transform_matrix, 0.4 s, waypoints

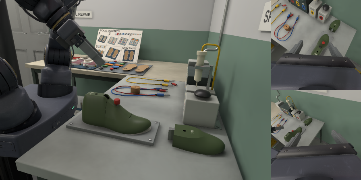R 340 -488 326, 77 35 -54, 40 -92 -3, 110. L 358 -137 209, 66 20 -73, 30 -95 1, 90. Camera 498 -640 301, -5 94 -34, 100 7 3
right matrix: 0.507 0.396 0.765 0.340 0.193 -0.918 0.347 -0.488 0.840 -0.028 -0.542 0.326; gripper: 0.110
left matrix: 0.691 0.301 0.658 0.358 0.225 -0.954 0.199 -0.137 0.687 0.011 -0.726 0.209; gripper: 0.090

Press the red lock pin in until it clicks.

right matrix: 0.508 0.396 0.765 0.340 0.194 -0.918 0.346 -0.488 0.840 -0.028 -0.543 0.326
left matrix: 0.690 0.304 0.657 0.351 0.227 -0.952 0.203 -0.133 0.687 0.009 -0.726 0.214
